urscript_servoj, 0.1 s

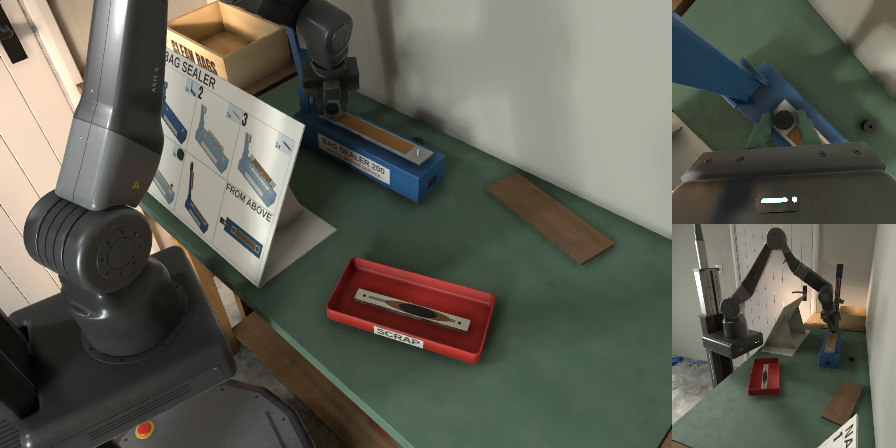R joints -31 45 80 18 39 -48, 571 286 101, 14 31 -94, 92 -40 0, 36. Torso joints 482. Base. Camera 144 -604 736, 29 64 -71, 87 -48 -7
servoj([-0.5405, 0.7929, 1.4004, 0.3133, 0.6873, -0.8399])
rq_move(171)
set_torso([0.482])
set_base([0.000, 0.000, 0.0000])

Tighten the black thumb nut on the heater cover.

servoj([-0.4960, 0.8383, 1.2891, 0.3976, 0.8981, -1.3527])
